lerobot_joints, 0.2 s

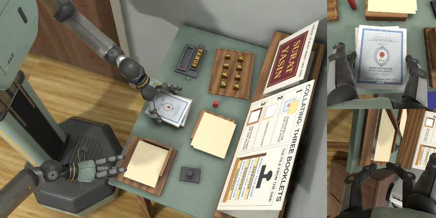R joints 36 52 -121 107 57 -25 49, 412 -176 66, 79 34 -51, 46 20 86, 20, tips 0 -20 145, 23 102 129, 0 18 147, -23 102 129. L joints -7 19 -26 102 1 -51 112, 518 145 47, 61 -11 -79, -18 -98 0, 115, tips 0 67 146, 23 -87 141, 0 -65 148, -23 -87 141. Torso joints 907. Base. Camera 738 -511 1413, -15 42 -90, 96 27 -4
{"right_j1.pos": 35.8, "right_j2.pos": 52.0, "right_j3.pos": -121.1, "right_j4.pos": 106.6, "right_j5.pos": 57.4, "right_j6.pos": -25.4, "right_j7.pos": 49.2, "right_grip.pos": 16, "right_thumb_x.pos": 0.0, "right_thumb_y.pos": -19.8, "right_thumb_z.pos": 144.7, "right_index_x.pos": 23.0, "right_index_y.pos": 102.5, "right_index_z.pos": 129.2, "right_middle_x.pos": 0.0, "right_middle_y.pos": 18.0, "right_middle_z.pos": 146.5, "right_ring_x.pos": -23.0, "right_ring_y.pos": 102.4, "right_ring_z.pos": 129.1, "left_j1.pos": -7.2, "left_j2.pos": 18.5, "left_j3.pos": -26.1, "left_j4.pos": 102.2, "left_j5.pos": 1.3, "left_j6.pos": -51.3, "left_j7.pos": 111.6, "left_grip.pos": 91, "left_thumb_x.pos": 0.0, "left_thumb_y.pos": 67.4, "left_thumb_z.pos": 145.9, "left_index_x.pos": 23.0, "left_index_y.pos": -86.8, "left_index_z.pos": 141.4, "left_middle_x.pos": 0.0, "left_middle_y.pos": -65.1, "left_middle_z.pos": 147.9, "left_ring_x.pos": -23.0, "left_ring_y.pos": -86.8, "left_ring_z.pos": 141.4, "t1.pos": 907.1, "forward.pos": 0.0, "left.pos": 0.0, "turn_left.pos": 0.0}

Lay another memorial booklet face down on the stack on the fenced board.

{"right_j1.pos": 36.4, "right_j2.pos": 52.3, "right_j3.pos": -121.8, "right_j4.pos": 107.5, "right_j5.pos": 57.7, "right_j6.pos": -25.7, "right_j7.pos": 48.9, "right_grip.pos": 16, "right_thumb_x.pos": 0.0, "right_thumb_y.pos": -19.5, "right_thumb_z.pos": 144.7, "right_index_x.pos": 23.0, "right_index_y.pos": 101.9, "right_index_z.pos": 129.6, "right_middle_x.pos": 0.0, "right_middle_y.pos": 17.5, "right_middle_z.pos": 146.5, "right_ring_x.pos": -23.0, "right_ring_y.pos": 102.4, "right_ring_z.pos": 128.8, "left_j1.pos": -7.3, "left_j2.pos": 18.5, "left_j3.pos": -25.8, "left_j4.pos": 102.6, "left_j5.pos": 0.9, "left_j6.pos": -51.6, "left_j7.pos": 111.8, "left_grip.pos": 79, "left_thumb_x.pos": 0.0, "left_thumb_y.pos": 47.1, "left_thumb_z.pos": 149.3, "left_index_x.pos": 23.0, "left_index_y.pos": -86.7, "left_index_z.pos": 141.5, "left_middle_x.pos": 0.0, "left_middle_y.pos": -33.0, "left_middle_z.pos": 150.2, "left_ring_x.pos": -23.0, "left_ring_y.pos": -86.7, "left_ring_z.pos": 141.4, "t1.pos": 906.9, "forward.pos": 0.1, "left.pos": 0.0, "turn_left.pos": 0.0}
